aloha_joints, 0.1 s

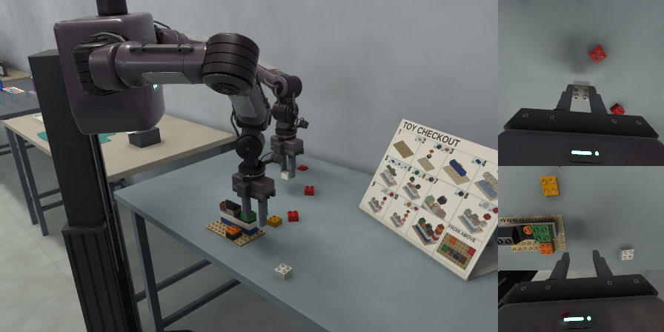R joints 94 29 -126 113 -57 -9 -55, 370 -118 97, 0 0 -100, 71 -71 0, 44. L joints 77 40 -102 88 -69 -10 -5, 486 198 88, 1 0 -100, 60 -80 0, 30. Torso joints 871. Base. Camera 376 -1151 658, -1 93 -37, 100 -1 -7
[1.350, 0.690, -1.779, 1.538, -1.212, -0.169, -0.088, 0.28, 1.641, 0.505, -2.204, 1.966, -0.988, -0.164, -0.962, 0.40, 0.871, 0.000, 0.000, 0.000]

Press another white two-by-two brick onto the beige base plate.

[1.330, 0.696, -1.761, 1.731, -1.252, -0.237, 0.106, 0.00, 1.583, 0.668, -2.179, 1.884, -0.991, -0.168, -1.217, 0.40, 0.872, 0.000, 0.000, 0.000]
